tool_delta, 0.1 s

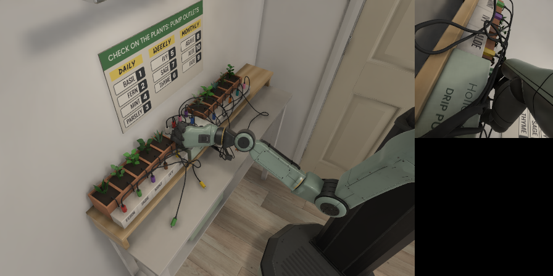R -107 709 735, -61 21 76, -79 -22 -58, 0, tips 19 43 128, 24 68 131, 8 54 76, -13 52 67. Base. Camera 884, 0 72 70, 100 0 0

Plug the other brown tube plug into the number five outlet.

R508497504500501499500t505518491i504481489m500500500r500500500 B500500500
